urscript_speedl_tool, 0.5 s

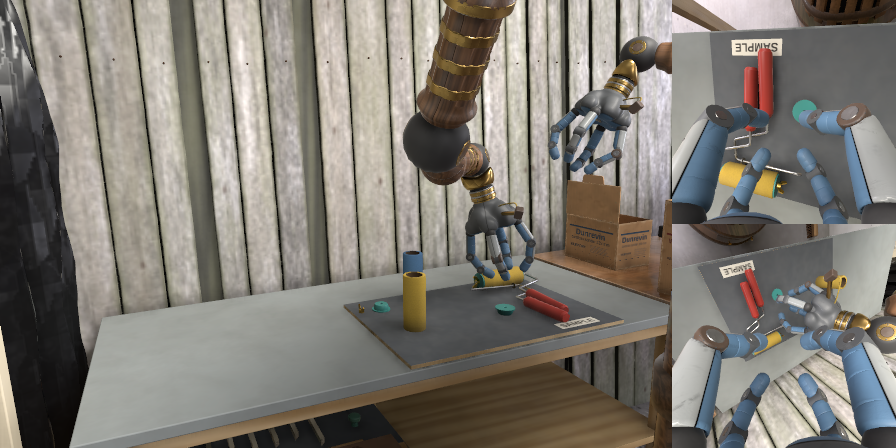R 575 116 1246, -52 86 -2, -66 -38 64, 65, tips 0 -42 178, 42 0 179, 0 42 178, -42 0 179. L 407 373 1211, 30 95 -7, -39 5 -92, 60, tips 0 40 179, 40 0 179, 0 -40 179, -40 0 179. Base. Camera 491, -1 20 98, 100 4 0

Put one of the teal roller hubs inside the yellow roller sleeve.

speedl(in_tool([0.000, 0.000, 0.000, 0.00, 0.00, 0.00]), a=5) # right
rq_move(170) # right
set_thumb([0.000, 0.000, 0.000]) # right
set_index([0.000, 0.000, 0.000]) # right
set_middle([0.000, 0.000, 0.000]) # right
set_ring([0.000, 0.000, 0.000]) # right
speedl(in_tool([-0.028, 0.023, 0.042, -0.12, -0.52, 0.25]), a=5) # left
rq_move(177) # left
set_thumb([0.000, 0.000, 0.000]) # left
set_index([0.000, 0.000, 0.000]) # left
set_middle([0.000, 0.000, 0.000]) # left
set_ring([0.000, 0.000, 0.000]) # left
set_base([0.000, 0.000, 0.000])
